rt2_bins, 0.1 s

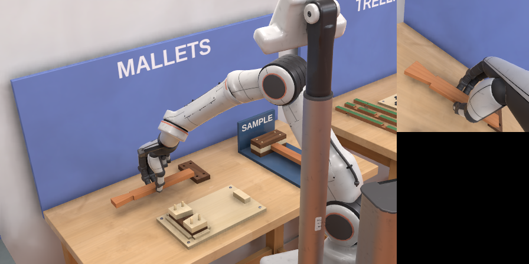R 603 393 65, 1 0 -100, 94 34 1, 27, tips 21 42 176, 33 90 178, 9 90 178, -14 59 81, -31 58 74. Base. Camera -842 553 973, 87 -19 -45, -24 -97 -6

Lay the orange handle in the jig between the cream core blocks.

0 115 113 134 128 128 129 232 128 128 128 128 128 128 128 128 128 128 128 128 128 128 128 128 128 128
